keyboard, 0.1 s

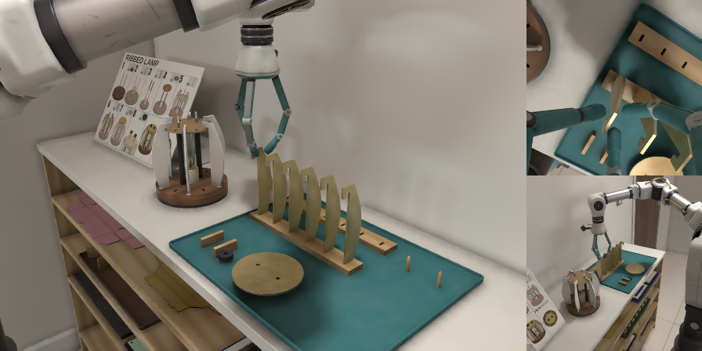R -11 311 875, 1 100 0, 64 -1 -77, 20, tips 0 -17 199, 14 8 200, -14 8 200. Base. Camera 478, 0 39 92, 100 1 0

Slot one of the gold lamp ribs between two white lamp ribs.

> x6 thumb 0 5 0 index -5 -3 0 middle 4 -3 0
